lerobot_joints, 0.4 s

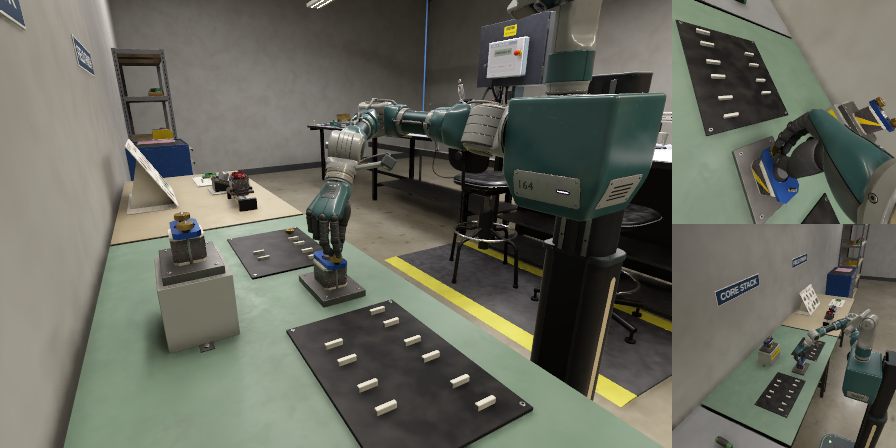R joints 111 77 -117 127 81 -46 15, 448 -195 99, -1 0 -100, 79 62 -1, 6, tips 15 36 124, 23 58 125, 6 57 125, -10 40 66, -21 40 59. Torso joints 684. Base. Camera 781 460 390, -43 -85 -31, -89 46 -3
{"j1.pos": 110.6, "j2.pos": 76.6, "j3.pos": -117.2, "j4.pos": 126.6, "j5.pos": 80.8, "j6.pos": -46.1, "j7.pos": 14.8, "grip.pos": 7, "thumb_x.pos": 15.1, "thumb_y.pos": 36.0, "thumb_z.pos": 124.4, "index_x.pos": 23.5, "index_y.pos": 57.7, "index_z.pos": 125.2, "middle_x.pos": 6.4, "middle_y.pos": 57.0, "middle_z.pos": 125.0, "ring_x.pos": -10.1, "ring_y.pos": 40.0, "ring_z.pos": 66.0, "little_x.pos": -21.2, "little_y.pos": 39.6, "little_z.pos": 59.3, "t1.pos": 684.2, "forward.pos": 0.0, "left.pos": 0.0, "turn_left.pos": 0.0}

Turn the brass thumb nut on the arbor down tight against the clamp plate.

{"j1.pos": 107.7, "j2.pos": 76.3, "j3.pos": -117.8, "j4.pos": 124.2, "j5.pos": 84.6, "j6.pos": -42.5, "j7.pos": 4.8, "grip.pos": 6, "thumb_x.pos": 15.2, "thumb_y.pos": 36.1, "thumb_z.pos": 124.4, "index_x.pos": 23.4, "index_y.pos": 57.5, "index_z.pos": 125.2, "middle_x.pos": 5.7, "middle_y.pos": 56.8, "middle_z.pos": 125.3, "ring_x.pos": -10.1, "ring_y.pos": 40.0, "ring_z.pos": 65.8, "little_x.pos": -21.8, "little_y.pos": 39.6, "little_z.pos": 58.6, "t1.pos": 684.0, "forward.pos": -0.1, "left.pos": 0.0, "turn_left.pos": 0.0}
